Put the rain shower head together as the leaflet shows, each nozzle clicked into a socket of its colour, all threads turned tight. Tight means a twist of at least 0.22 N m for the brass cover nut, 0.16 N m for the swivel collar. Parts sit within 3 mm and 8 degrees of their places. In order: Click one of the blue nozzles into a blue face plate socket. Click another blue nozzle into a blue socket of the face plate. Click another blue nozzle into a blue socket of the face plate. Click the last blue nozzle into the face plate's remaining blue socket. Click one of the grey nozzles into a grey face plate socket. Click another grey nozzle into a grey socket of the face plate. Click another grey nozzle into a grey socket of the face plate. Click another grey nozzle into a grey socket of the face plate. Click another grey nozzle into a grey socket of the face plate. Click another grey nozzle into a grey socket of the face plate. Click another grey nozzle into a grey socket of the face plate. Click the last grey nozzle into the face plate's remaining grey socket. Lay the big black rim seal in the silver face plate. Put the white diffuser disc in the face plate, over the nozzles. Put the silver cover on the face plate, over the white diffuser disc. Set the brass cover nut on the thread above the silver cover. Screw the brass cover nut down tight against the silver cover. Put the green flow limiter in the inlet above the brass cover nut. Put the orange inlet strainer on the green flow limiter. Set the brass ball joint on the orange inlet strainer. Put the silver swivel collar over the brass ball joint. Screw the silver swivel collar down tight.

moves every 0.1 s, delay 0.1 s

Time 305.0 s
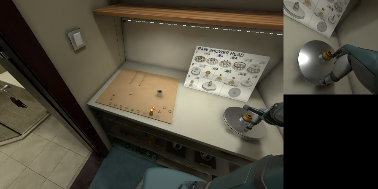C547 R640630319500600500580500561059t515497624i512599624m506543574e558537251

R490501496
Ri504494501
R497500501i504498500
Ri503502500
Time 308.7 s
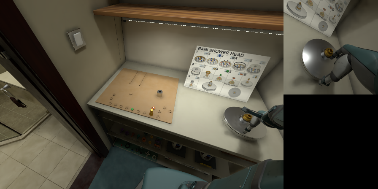C547 R638631317500600500580500561054t515497624i514589627m506543574e555536249

R488500505500497500500i503508499
R487499508500496500500i504509499
R489499512500496500500i504510499
R492499514500496500500i503511498
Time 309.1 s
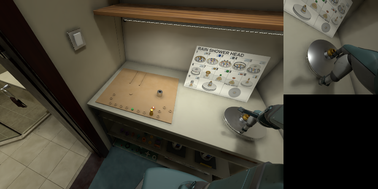C547 R633631318500600500578500563055t515497624i516591626m506543574e554536247

R495499515500496500500i501511498
R499500515i501512497
R503500514501498499500i500513497
R506499513
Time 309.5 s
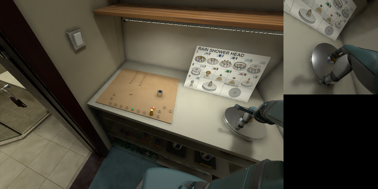C547 R632631323499600500575501566057t515497624i519595626m506543574e555536249

R508499510i499508498
R510500507i497502499
R511500504500501500500i497494501
R511500500500502500500i498492502
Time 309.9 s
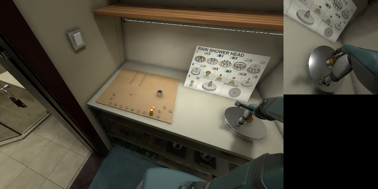C547 R635631327500600500574500567062t515497624i517604623m506543574e558537252

R511500497500502500500
R510500494500502500500i499495501
R510500490500503500500i498495501
R508500487500504500500i497494501
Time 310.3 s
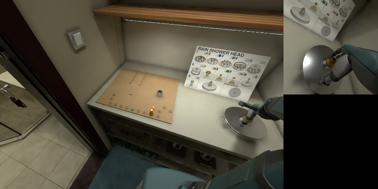C547 R640630325500600500577500564060t515497624i517601624m506543574e561537253

R504501486i497492501
R501501485500503500500i498490502
R498501486i499489502
R494501487i500488502
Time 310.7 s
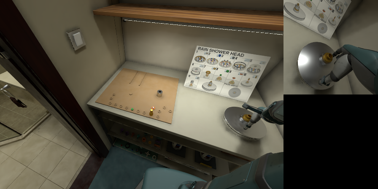C547 R641630320501600501579499561060t515497624i513600624m506543574e559537251

R491501490i501489502
R488502492499500501500i503490502
R487502496499499501500
R487501500499498501500
